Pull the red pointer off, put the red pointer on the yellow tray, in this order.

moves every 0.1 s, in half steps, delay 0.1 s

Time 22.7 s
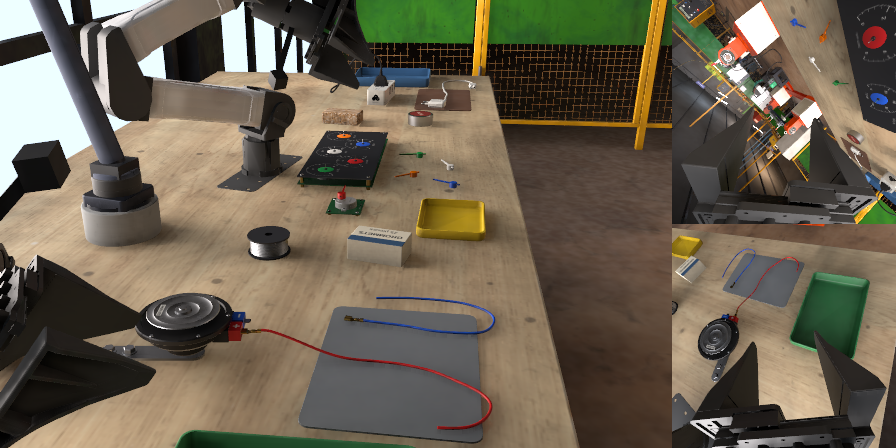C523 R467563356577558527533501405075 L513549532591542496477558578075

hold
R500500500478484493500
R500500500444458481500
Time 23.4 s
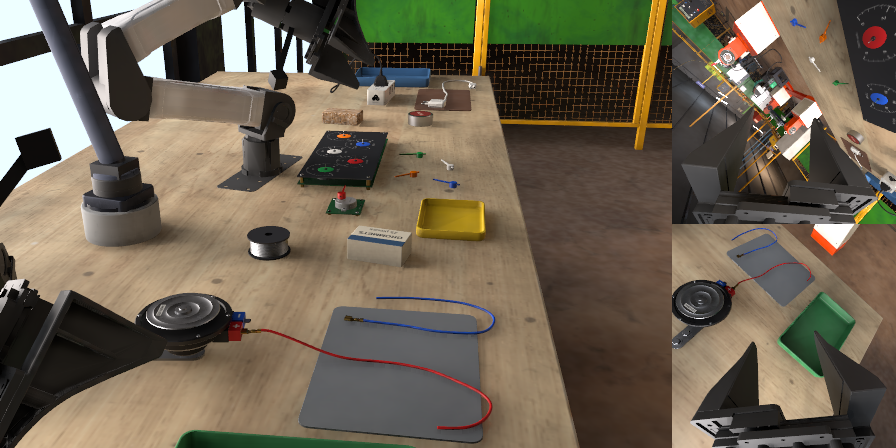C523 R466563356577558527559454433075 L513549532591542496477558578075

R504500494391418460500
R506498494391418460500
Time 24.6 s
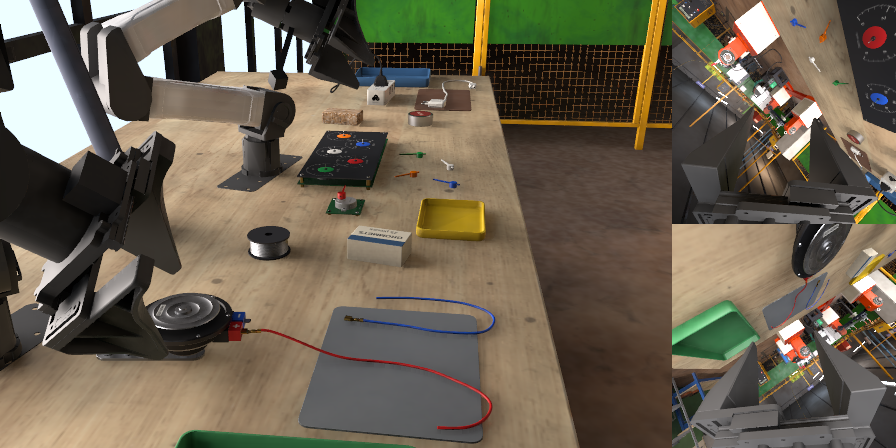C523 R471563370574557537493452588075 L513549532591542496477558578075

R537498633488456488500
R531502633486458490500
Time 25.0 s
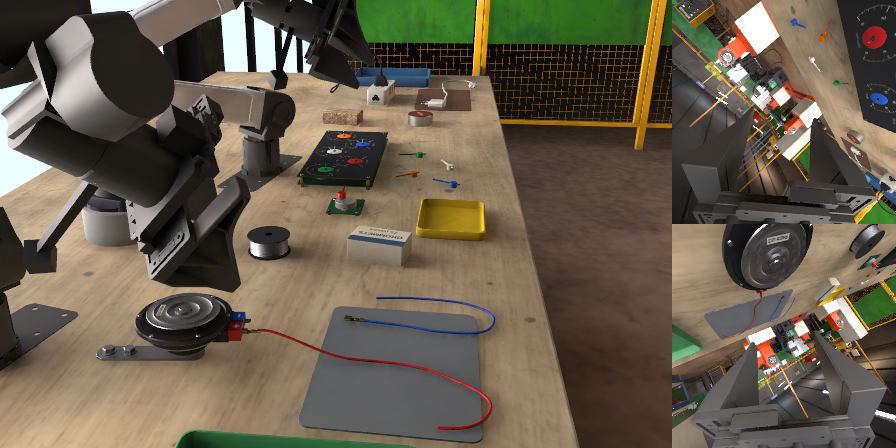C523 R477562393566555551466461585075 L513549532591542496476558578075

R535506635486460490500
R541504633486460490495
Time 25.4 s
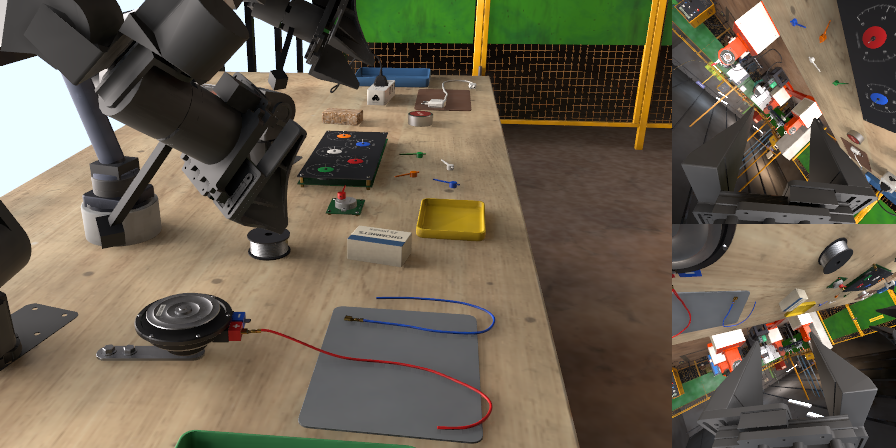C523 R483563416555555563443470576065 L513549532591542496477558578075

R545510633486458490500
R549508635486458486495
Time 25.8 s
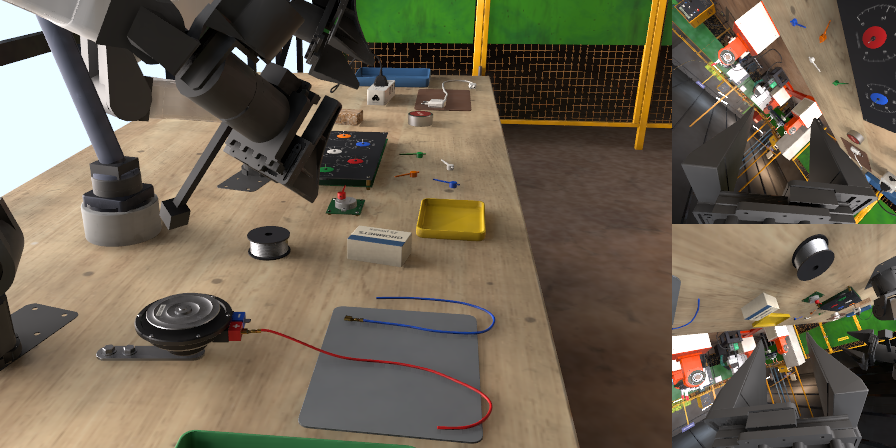C523 R489565437541559570425479562055 L513549532591542496477558578075

R541510635486454486500
R541514633488454486495
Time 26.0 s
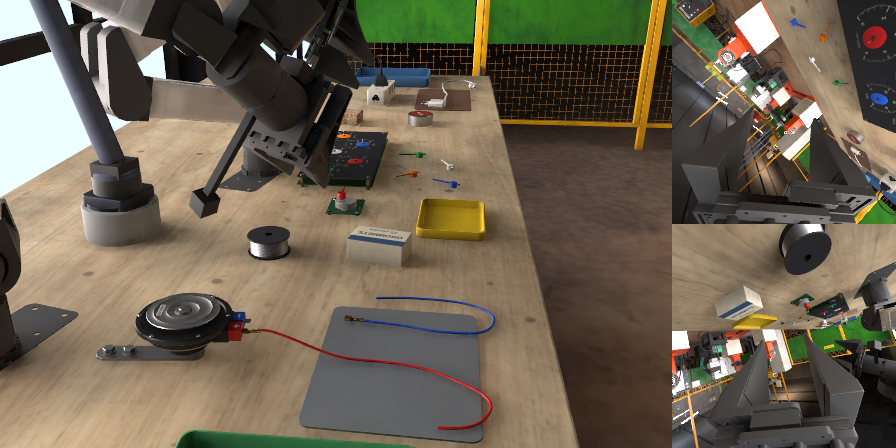C523 R492566448534561572417483553050 L513549532591542496477558578075

R537520631488456486500
R535528627486456486495
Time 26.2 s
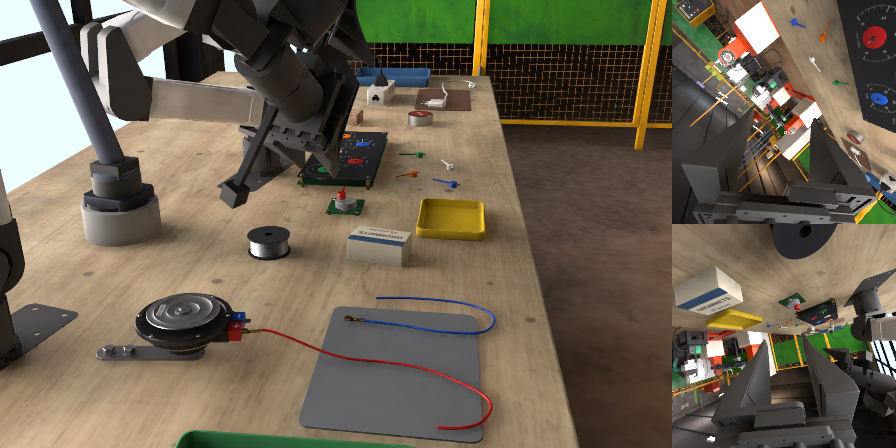C523 R495567459527562574410488542045 L513549532591542496477558578075

R529536617486460488500
R522544606486462492495
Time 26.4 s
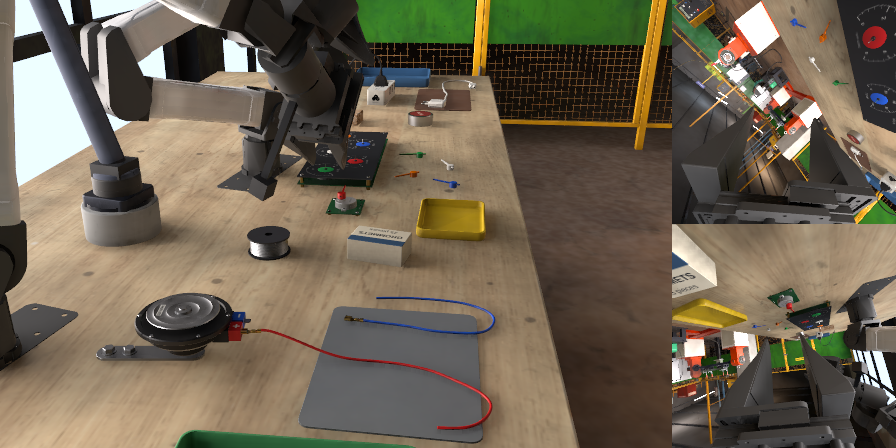C523 R498569470520564574405494531040 L513549532591542496477558578075

R516550584488468494500
R513552564490474494500
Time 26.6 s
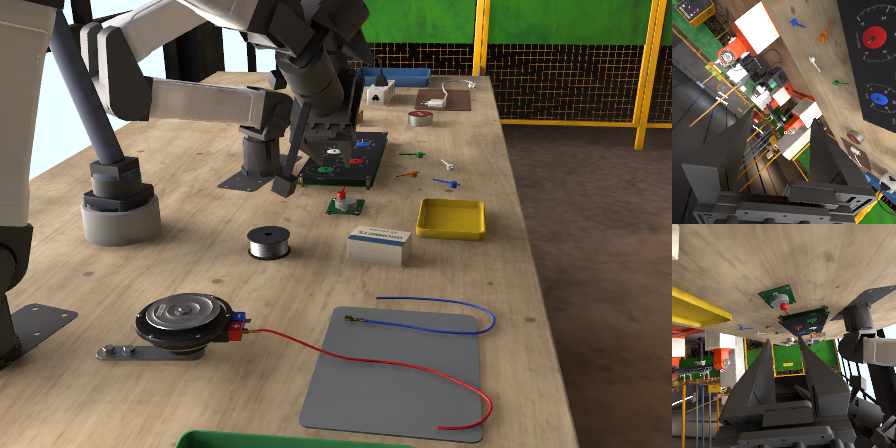C523 R500572478515566574402497522035 L513549532591542496476558578075

R509544542492480496500
hold
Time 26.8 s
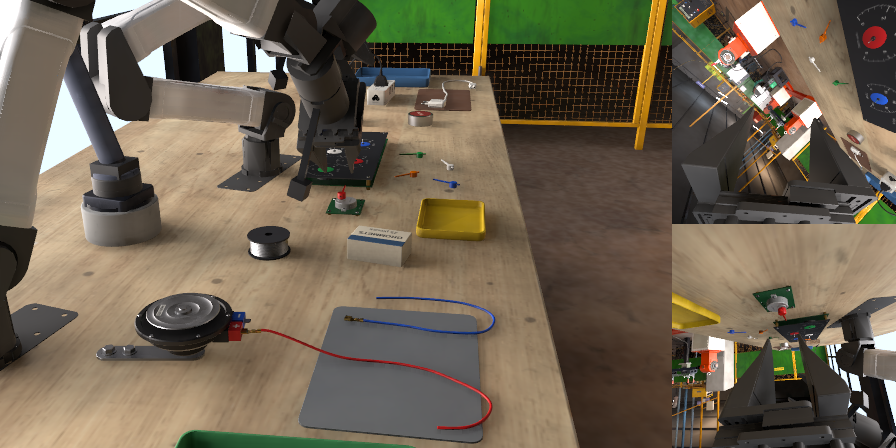C523 R502576483511567573401500515035 L513549532591542496477558578075

hold
hold
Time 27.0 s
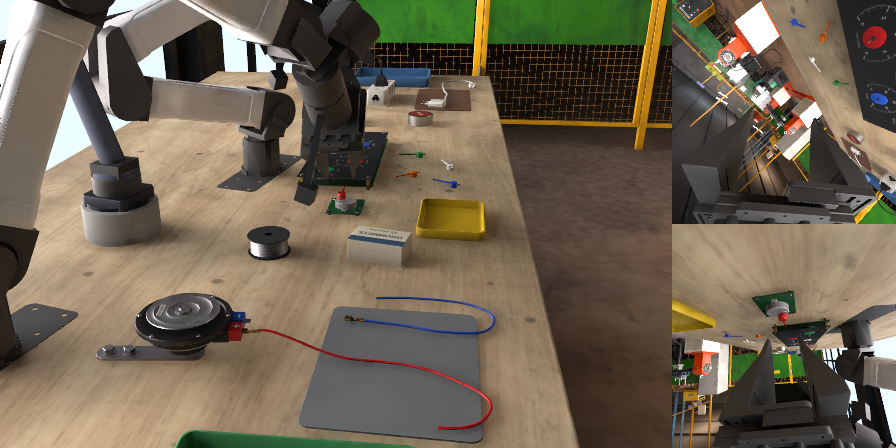C523 R502578484509568573401500512035 L513549532591542496476558578075

R498508508500498502495
R500520516502498506500
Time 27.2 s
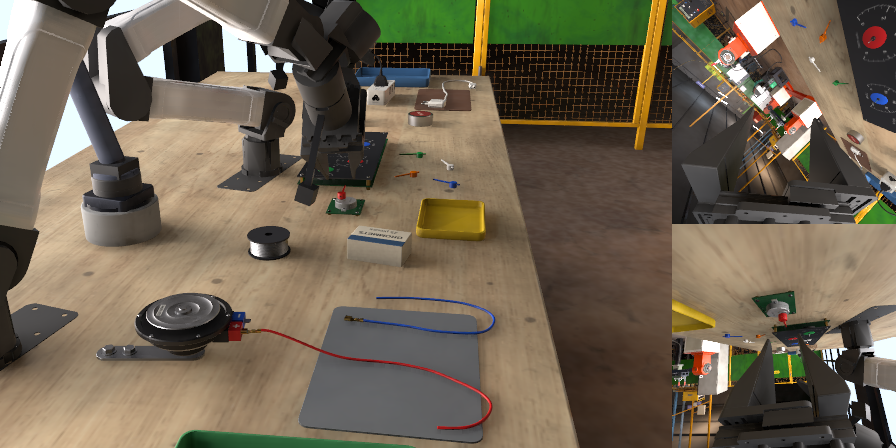C523 R502578484509568573401500512035 L513549532591542496477558578075

R504534522504498510495
R506540520506500512500
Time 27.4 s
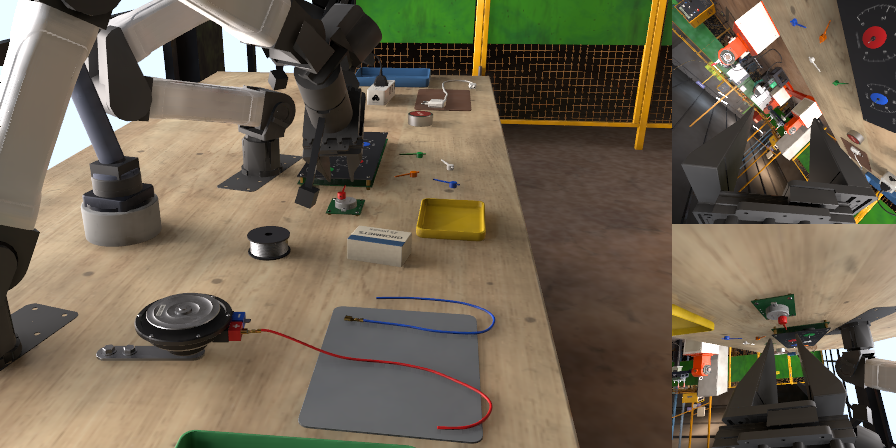C523 R502579485508568573401499512025 L513549532591542496477558578075

R508536514506502510500
R508522510
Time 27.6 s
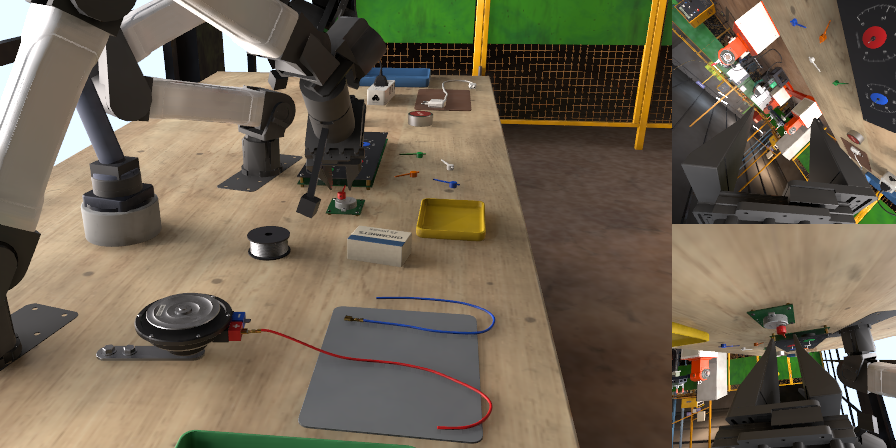C523 R502583486505568573401495512025 L513549532591542496477558578075

R508510506
R508506502502500502500
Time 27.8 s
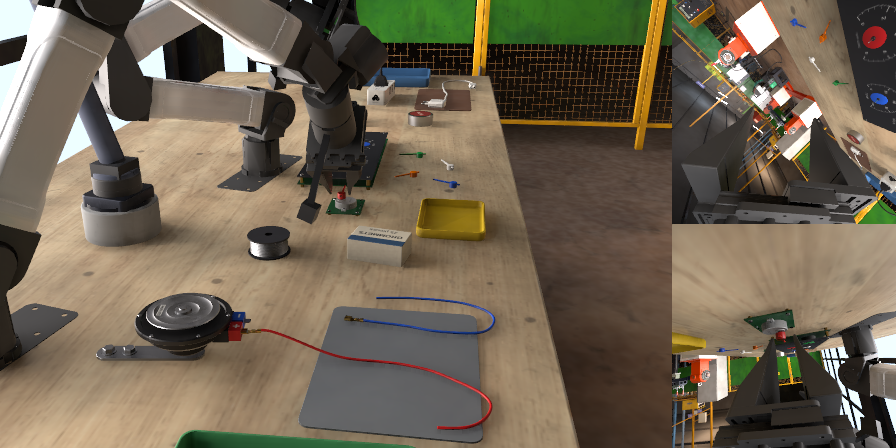C523 R503584487505567574401494512025 L513549532591542496477558578075

hold
hold
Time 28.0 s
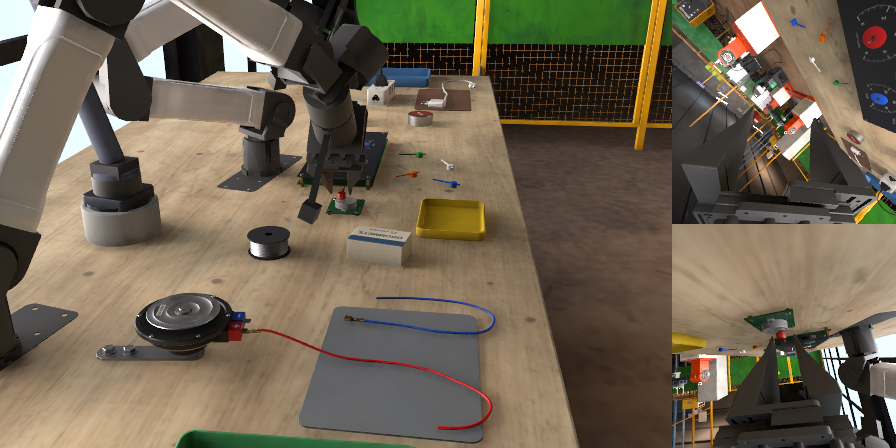C523 R503584487505567574401494512025 L513549532591542496477558578075

R506506498500502502500
R510508496500502502475
hold
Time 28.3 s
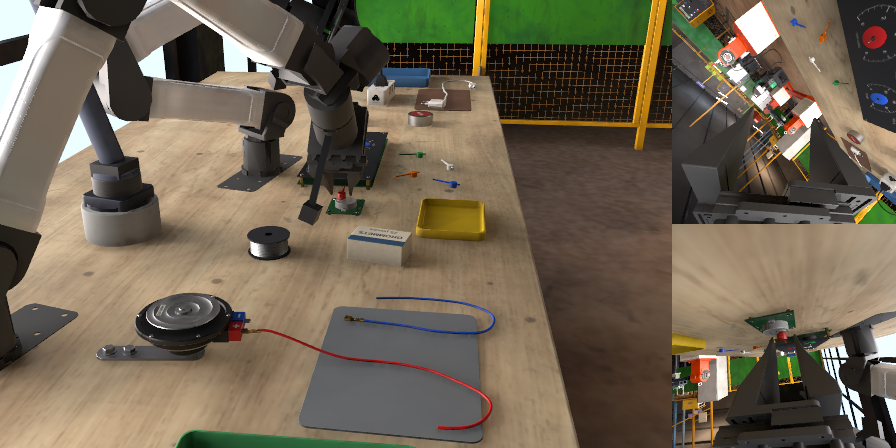C523 R503585487505567574401493512025 L513549532591542496476558578075

hold
R508506498500502502500
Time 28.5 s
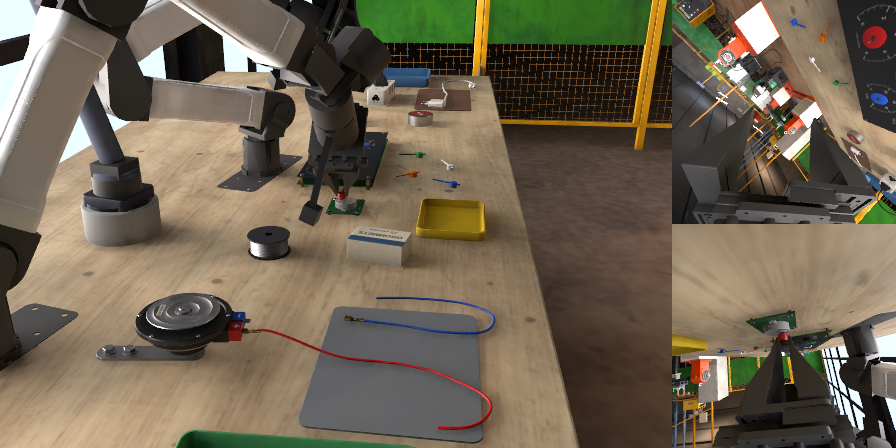C523 R503585487505567574401493512011 L513549532591542496477558578075

hold
R508498498
R508492498500502500500
R510482498
R510472498502502498500
R510462498
R510452500
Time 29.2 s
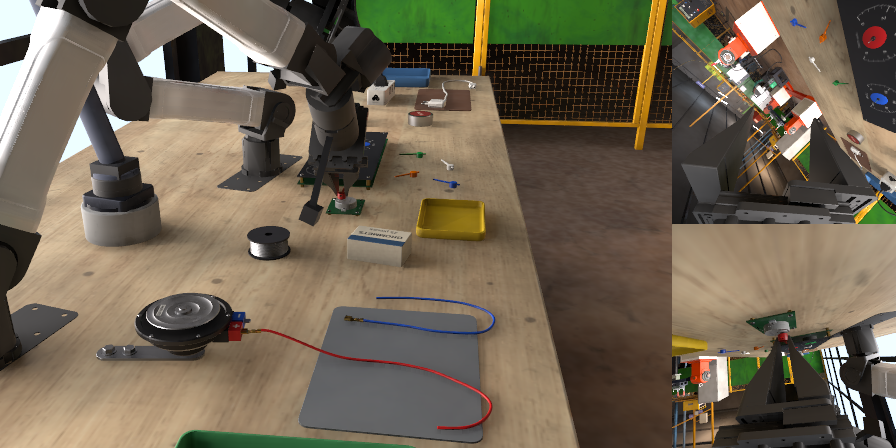C523 R503585487504567575401493512011 L513549532591542496477558578075

R508442500
R508436500
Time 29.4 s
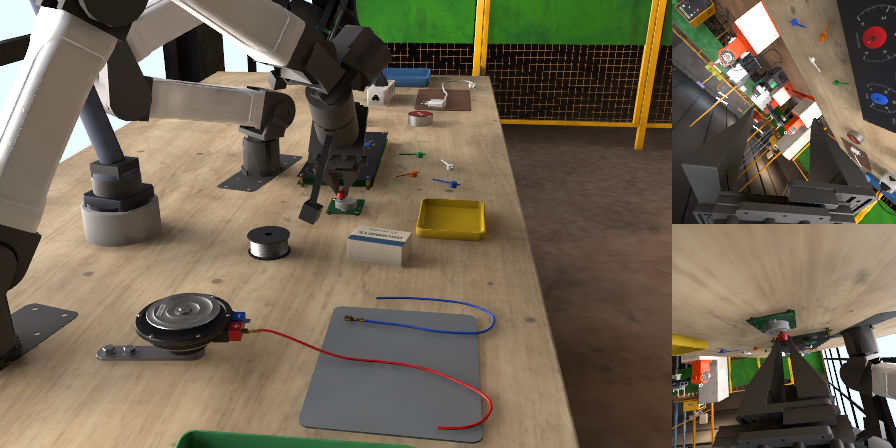C523 R503584487505567574401493513011 L513549532591542496477558578075

R508438498
R508452498
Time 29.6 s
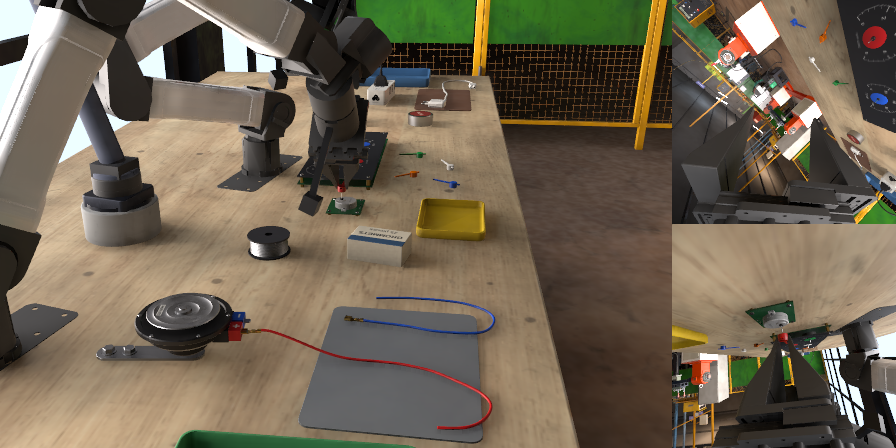C523 R504581487505567574401493513011 L513549532591542496477558578075

hold
hold
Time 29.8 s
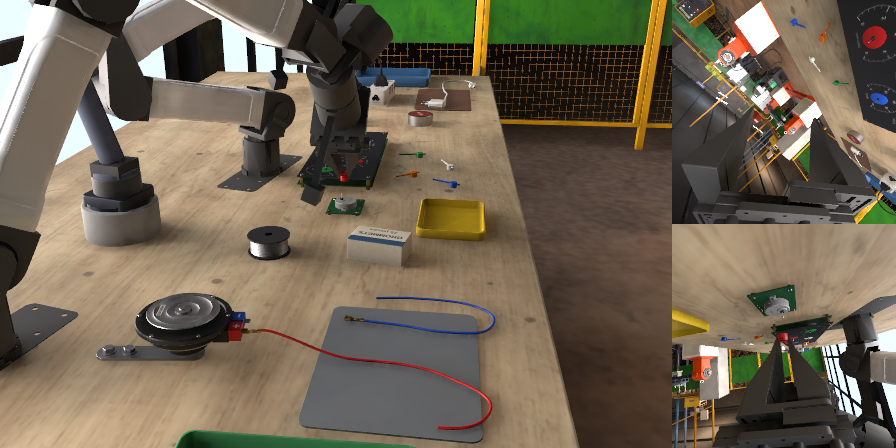C523 R504578487506566574401494513011 L513549532591542496476558578075

R524480483
R551476467
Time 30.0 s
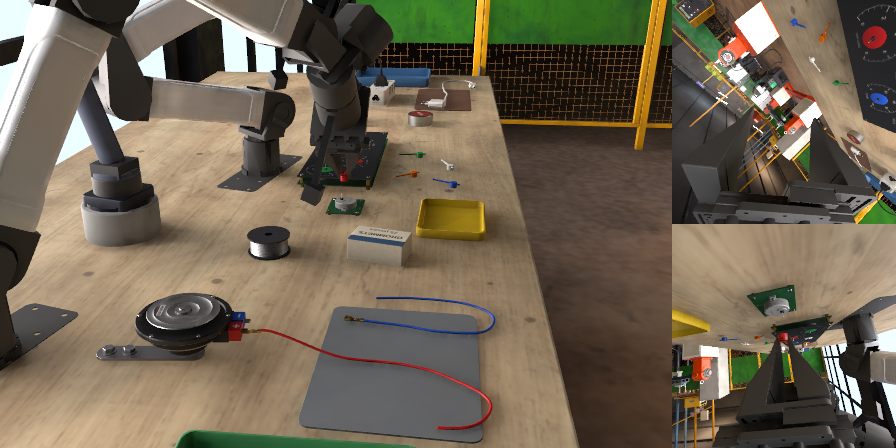C523 R504578486505567574401494513011 L513549532591542496477558578075

R583476450500500498500
R601486440
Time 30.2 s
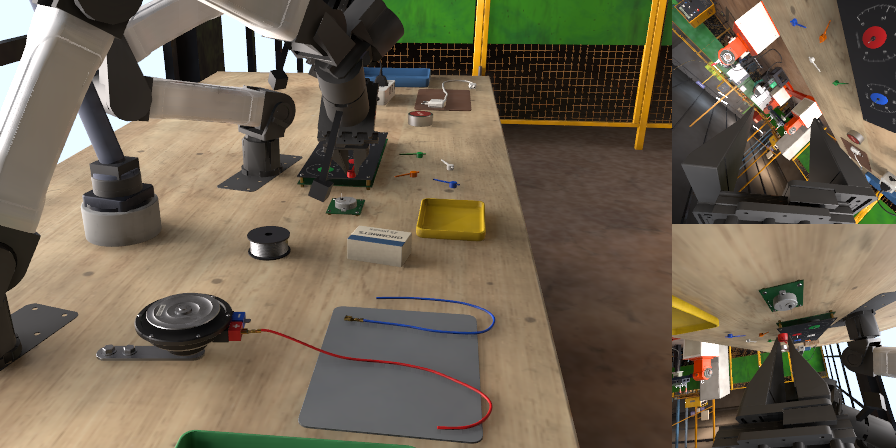C523 R509575484506566575401494513011 L513549532591542496476558578075

R607504434
R606518430496500504500
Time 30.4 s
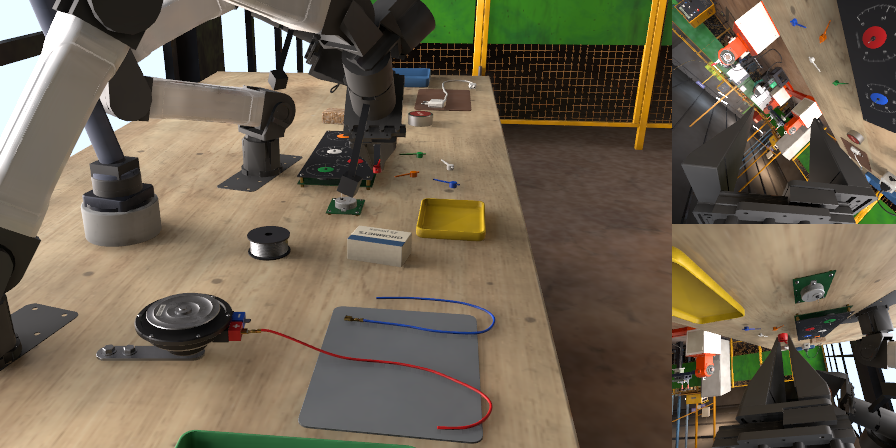C523 R518573479507566575401496513011 L513549532591542496477558578075

R601532434
R591540442
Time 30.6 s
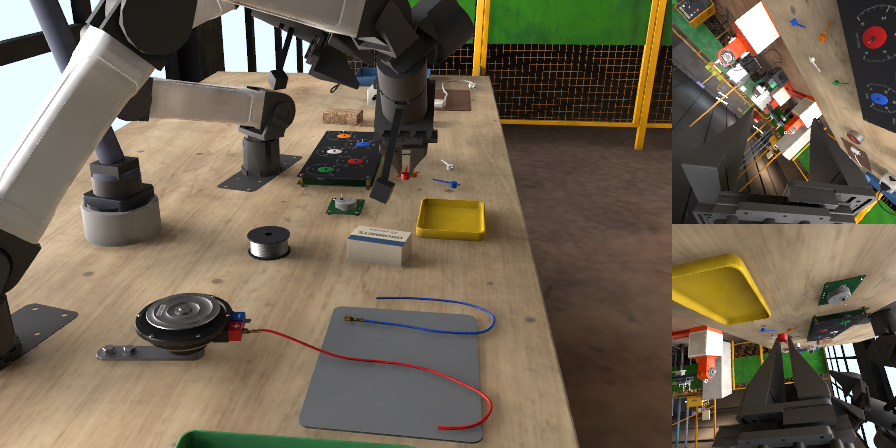C523 R527575473507567574401495513011 L513549532591542496477558578075

R571550454500500502500
R553556465
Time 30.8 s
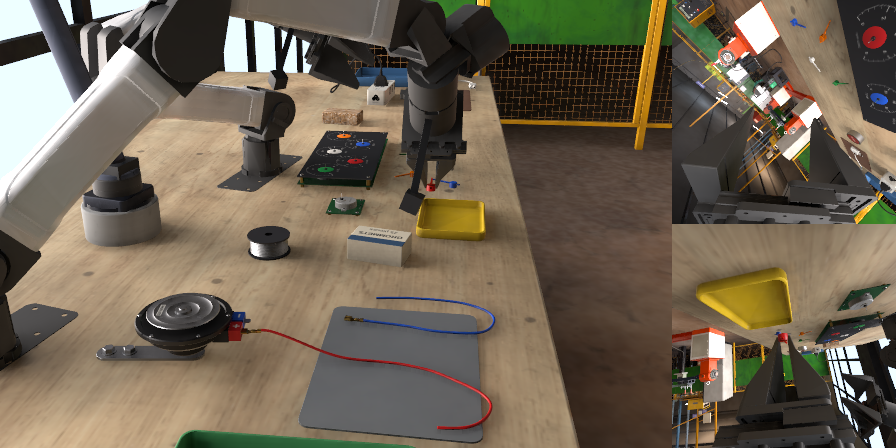C523 R534578469506568573401494514011 L513549532591542496477558578075

R533558477
R518558486
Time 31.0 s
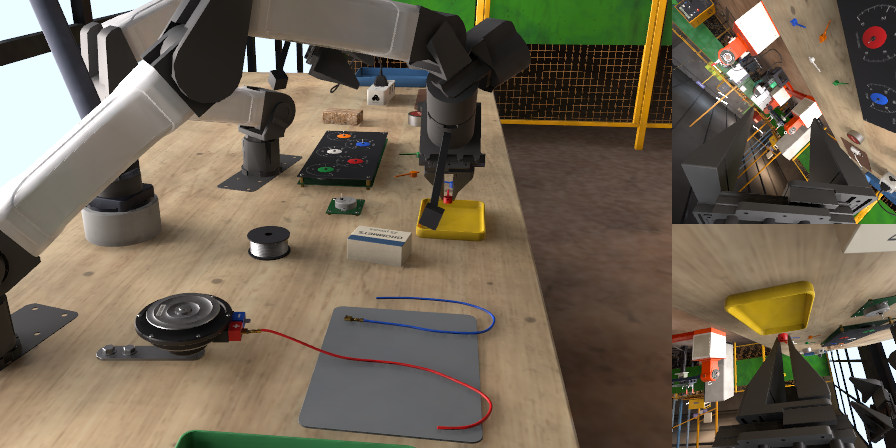C523 R538581466507568573401495514011 L513549532591542496477558578075

R508554490
R500546494
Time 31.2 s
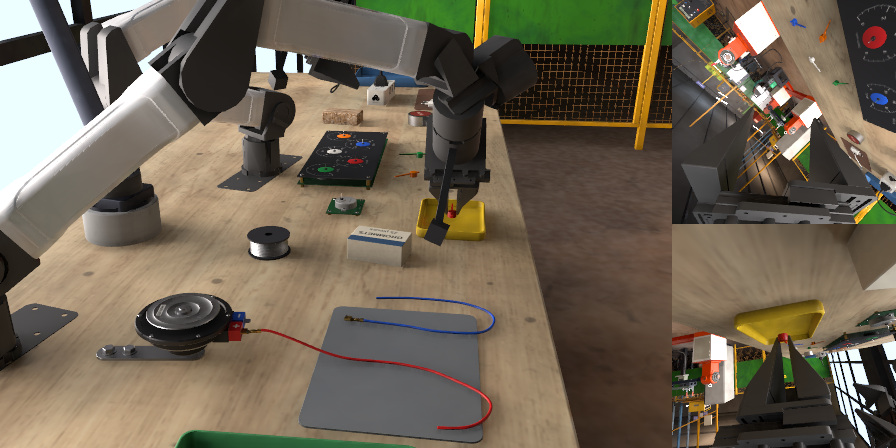C523 R540585465507568573401495514011 L513549532591542496477558578075

R500534496
hold
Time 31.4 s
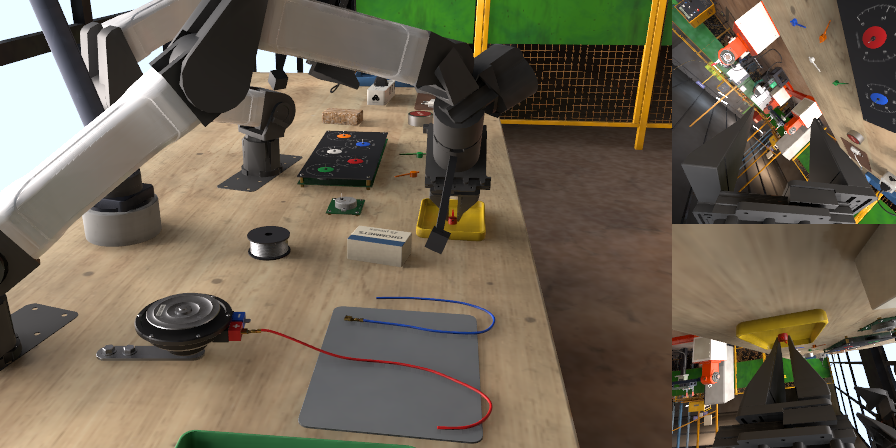C523 R540587465507568573401495514011 L513549532591542496476558578075

hold
hold
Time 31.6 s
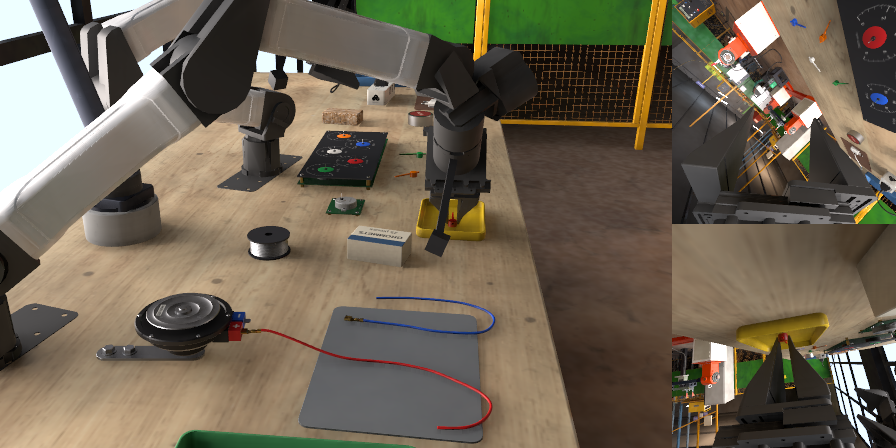C523 R540587465507568573401495514011 L513549532591542496477558578075

R498522496
R498524496500498502513
hold
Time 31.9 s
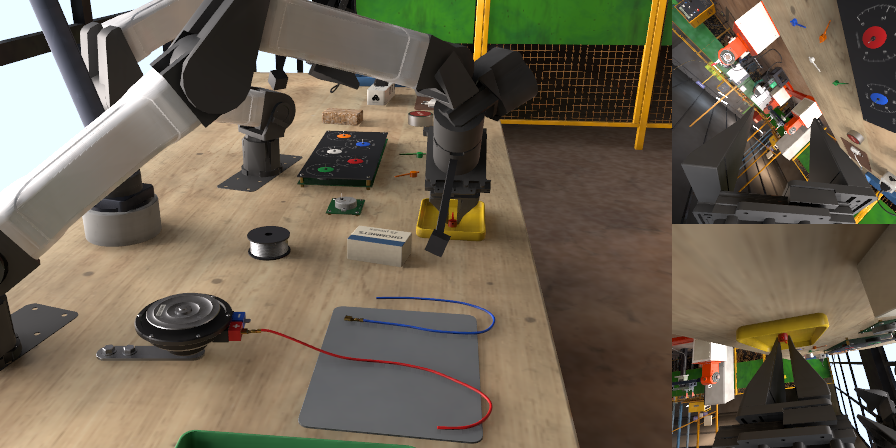C523 R540587465507568573401495514011 L513549532591542496477558578075

R500520496
R500520496500500504500
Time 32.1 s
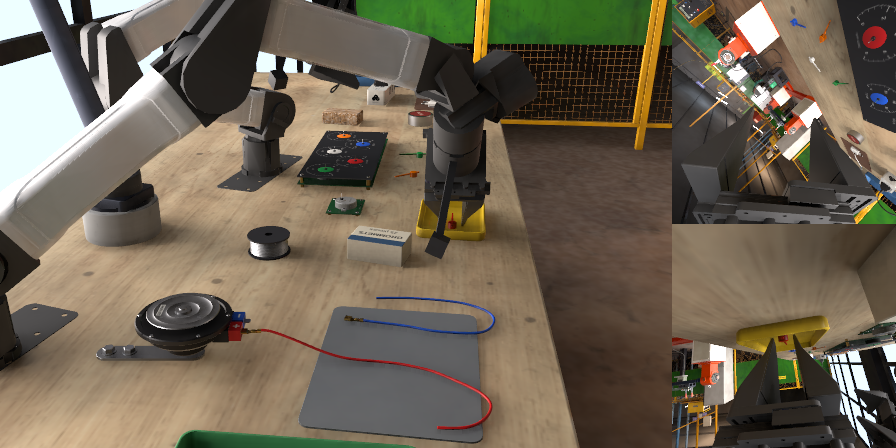C523 R540588465507568573401495513024 L513549532591542496477558578075

R500514496500500504506
R500490494
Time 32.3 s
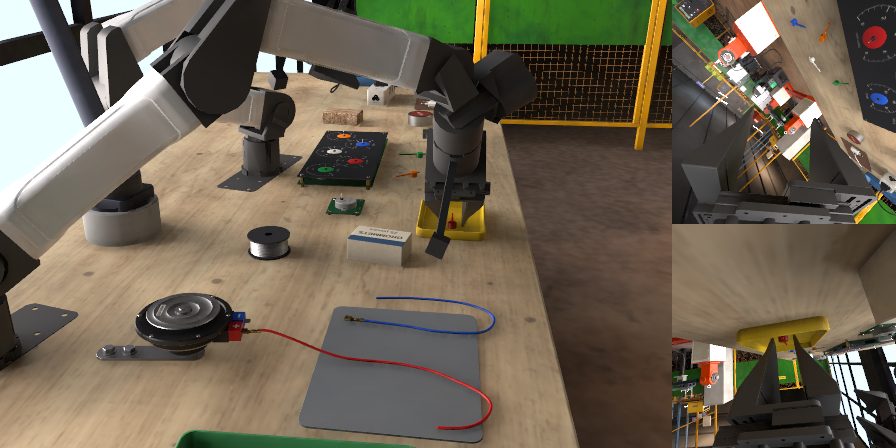C523 R540588465507568573401495513024 L513549532591542496477558578075

R500462490500500504517
R500438482500500502500
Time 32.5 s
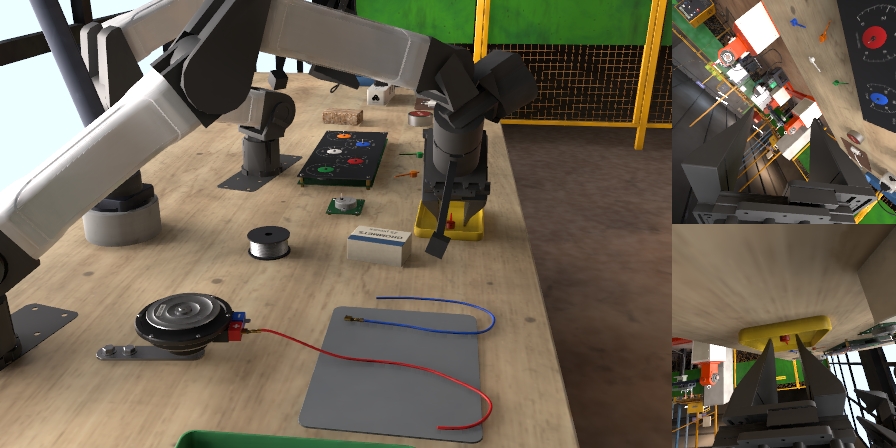C523 R540587465506568573401495514030 L513549532591542496477558578075

R497424472500500500528
R495422464
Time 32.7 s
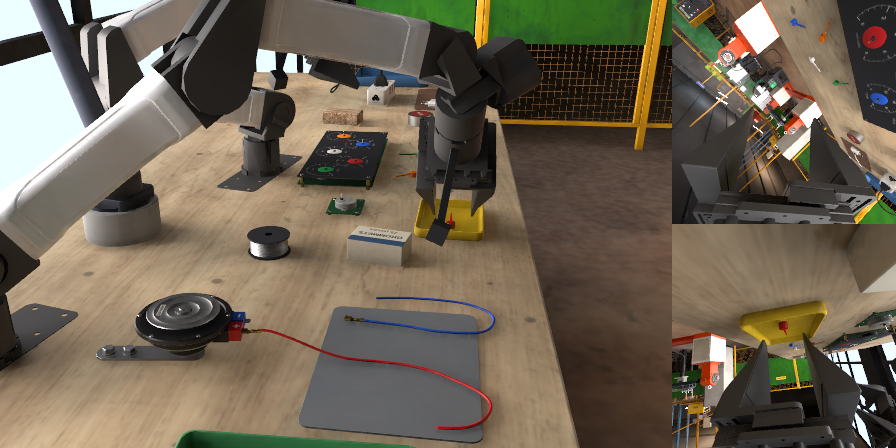C523 R540583464506569573401494514047 L513549532591542496477558578075

R495422462
R501430472
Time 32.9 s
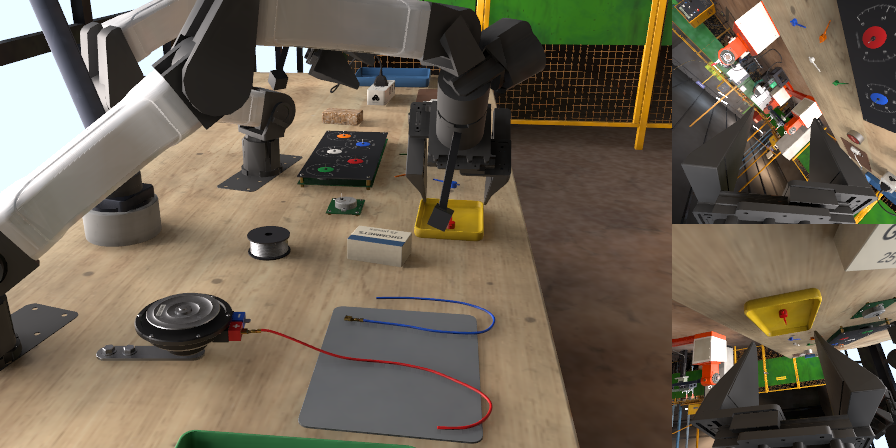C523 R539580461504570572401491514075 L513549532591542496476558578075

R506438486
hold
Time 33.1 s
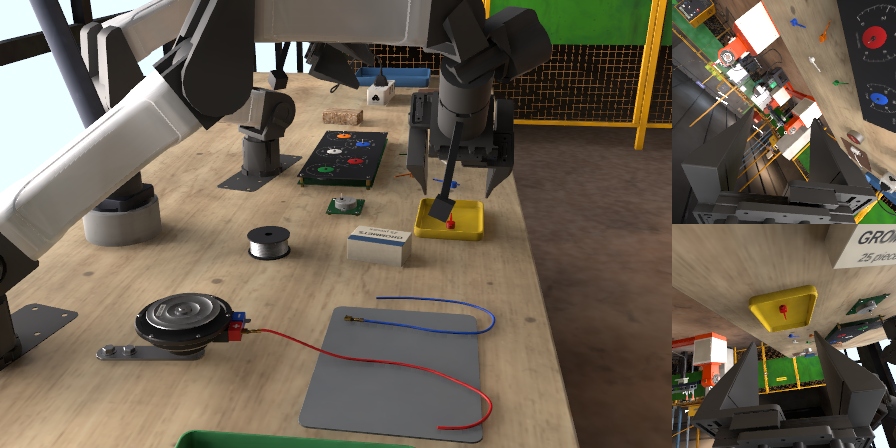C523 R538578458502570571402489514075 L513549532591542496477558578075

hold
hold
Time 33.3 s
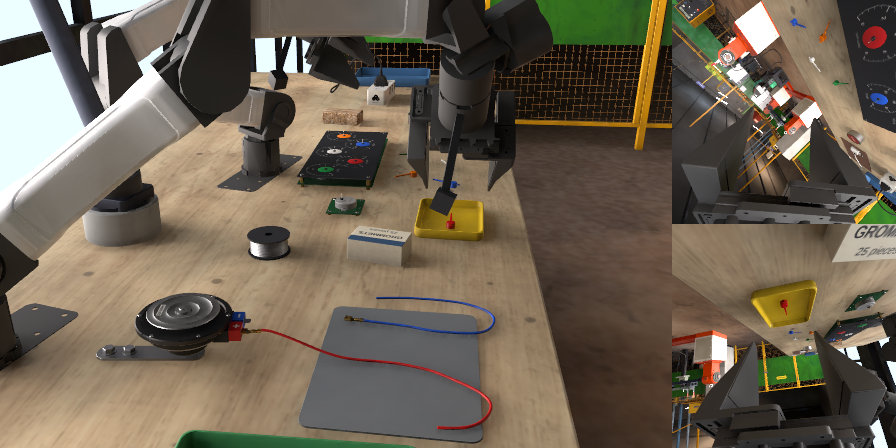C523 R538574457504569572401492514075 L513549532591542496477558578075

hold
hold
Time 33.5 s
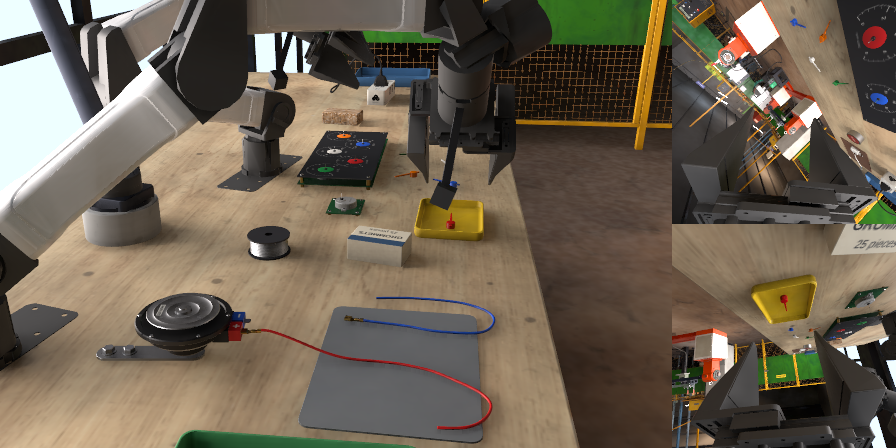C523 R539572458506569572401494514075 L513549532591542496477558578075

hold
hold
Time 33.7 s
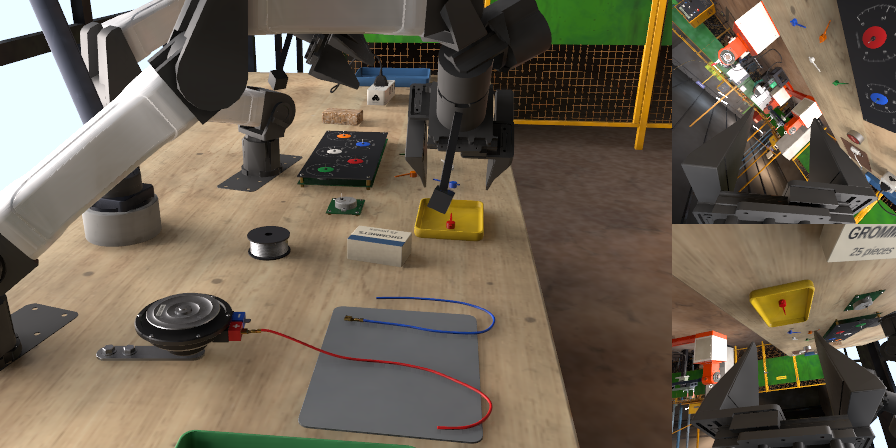C523 R539572458506569572401494514075 L513549532591542496477558578075

hold
hold
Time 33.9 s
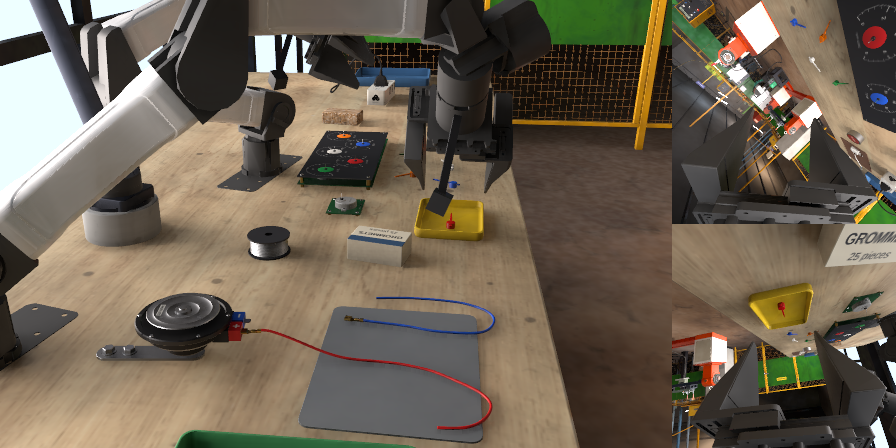C523 R539573458505569572401493514075 L513549532591542496477558578075

hold
hold
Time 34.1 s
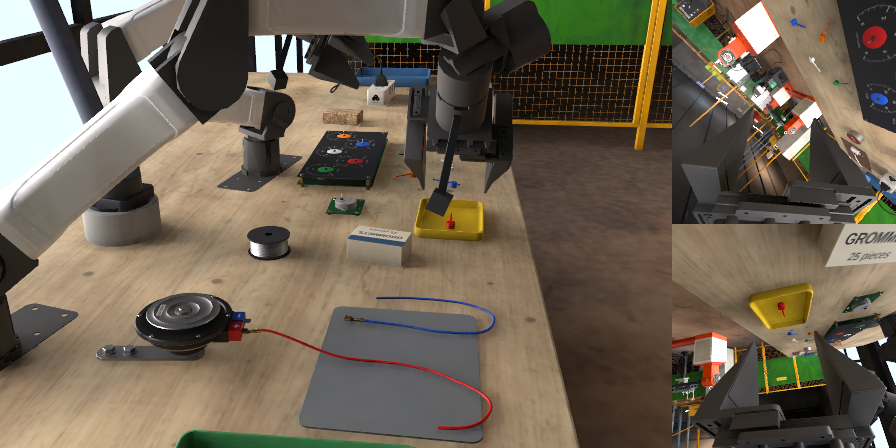C523 R539573458505569572401493514075 L513549532591542496477558578075

hold
hold
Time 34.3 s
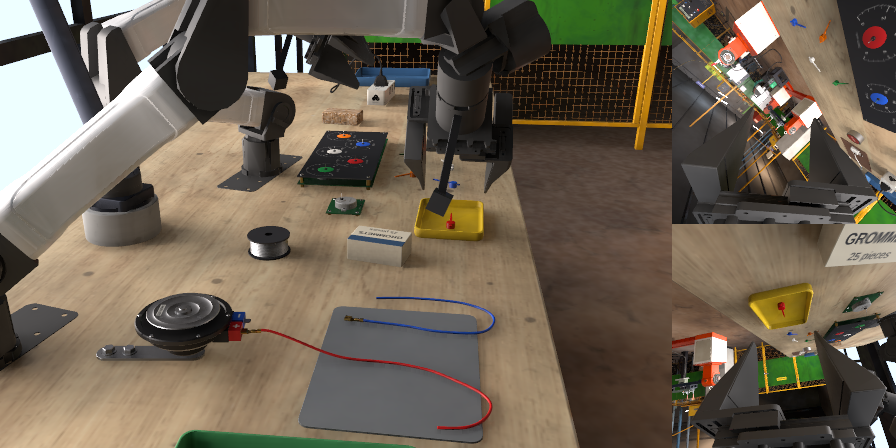C523 R539573458505569572401493514075 L513549532591542496477558578075

hold
hold
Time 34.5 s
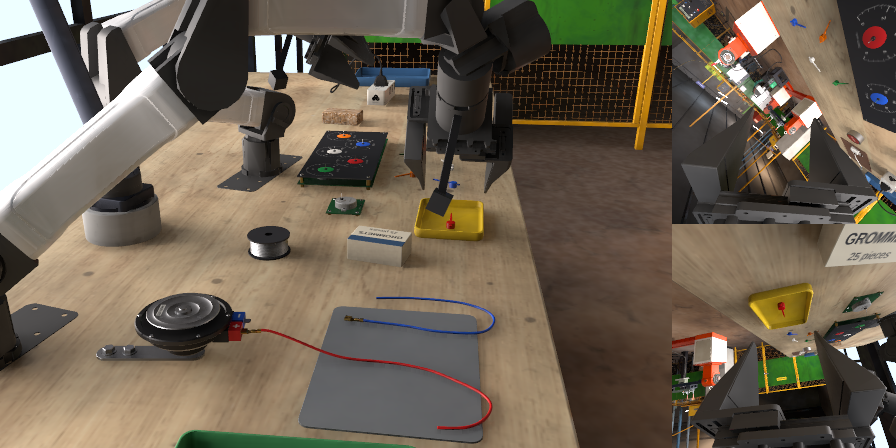C523 R539573458505569572401493514075 L513549532591542496477558578075

done
